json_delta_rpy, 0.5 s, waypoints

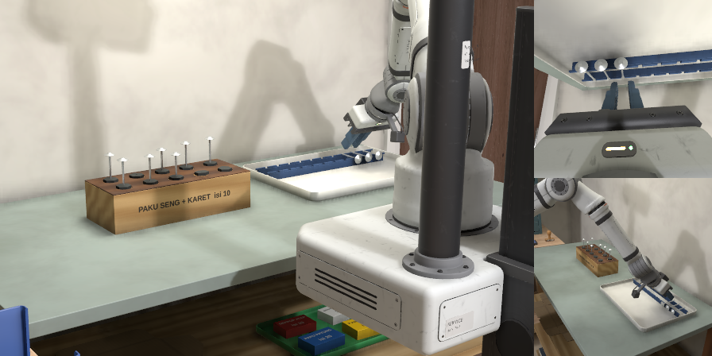R 692 -374 55, 70 -1 -71, 2 100 0, 18. Base. Camera -813 948 506, 78 -56 -26, -58 -81 0

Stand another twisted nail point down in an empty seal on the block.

{"arm": {"position": {"x": 1.5, "y": 0.9, "z": -28.0}}, "base": {"forward": 0.2, "left": 0.0, "turn_left": 0.0}}
